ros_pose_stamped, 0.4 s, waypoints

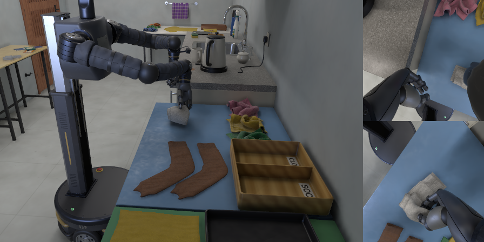R 506 -31 85, 10 -89 -45, -5 45 -89, 7, tips 16 38 123, 21 61 126, 4 60 125, -13 55 122, -28 57 109. L 421 164 146, -33 -58 -74, -42 -61 67, 6, tips 15 -37 125, 21 -57 125, 4 -57 125, -13 -58 121, -28 -60 109. Base. Camera 697 -1381 670, -12 89 -43, 99 15 2
right_pose: {position: {x: 0.5061, y: -0.0312, z: 0.0850}, orientation: {x: -0.045, y: 0.850, z: -0.524, w: 0.029}}
right_gripper: {position: 0.0069}
right_thumb: {thumb_x: 0.0158, thumb_y: 0.0384, thumb_z: 0.1232}
right_index: {index_x: 0.0205, index_y: 0.0606, index_z: 0.1255}
right_middle: {middle_x: 0.0036, middle_y: 0.0599, middle_z: 0.1248}
right_ring: {ring_x: -0.0128, ring_y: 0.0546, ring_z: 0.1219}
right_little: {little_x: -0.0280, little_y: 0.0571, little_z: 0.1087}
left_pose: {position: {x: 0.4209, y: 0.1642, z: 0.1463}, orientation: {x: 0.895, y: -0.268, z: -0.077, w: 0.350}}
left_gripper: {position: 0.0057}
left_thumb: {thumb_x: 0.0152, thumb_y: -0.0365, thumb_z: 0.1247}
left_index: {index_x: 0.0208, index_y: -0.0572, index_z: 0.1249}
left_middle: {middle_x: 0.0041, middle_y: -0.0571, middle_z: 0.1249}
left_ring: {ring_x: -0.0128, ring_y: -0.0575, ring_z: 0.1214}
left_little: {little_x: -0.0280, little_y: -0.0601, little_z: 0.1094}
base: {forward: 0.0000, left: 0.0000, turn_left: 0.000}

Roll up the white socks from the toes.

right_pose: {position: {x: 0.5065, y: -0.0302, z: 0.0891}, orientation: {x: -0.045, y: 0.847, z: -0.529, w: 0.027}}
right_gripper: {position: 0.0000}
right_thumb: {thumb_x: 0.0168, thumb_y: 0.0518, thumb_z: 0.1180}
right_index: {index_x: 0.0204, index_y: 0.0519, index_z: 0.1224}
right_middle: {middle_x: 0.0041, middle_y: 0.0567, middle_z: 0.1238}
right_ring: {ring_x: -0.0128, ring_y: 0.0545, ring_z: 0.1219}
right_little: {little_x: -0.0279, little_y: 0.0575, little_z: 0.1088}
left_pose: {position: {x: 0.4209, y: 0.1638, z: 0.1465}, orientation: {x: 0.895, y: -0.268, z: -0.077, w: 0.350}}
left_gripper: {position: 0.0062}
left_thumb: {thumb_x: 0.0152, thumb_y: -0.0366, thumb_z: 0.1248}
left_index: {index_x: 0.0208, index_y: -0.0581, index_z: 0.1251}
left_middle: {middle_x: 0.0041, middle_y: -0.0572, middle_z: 0.1249}
left_ring: {ring_x: -0.0128, ring_y: -0.0583, ring_z: 0.1213}
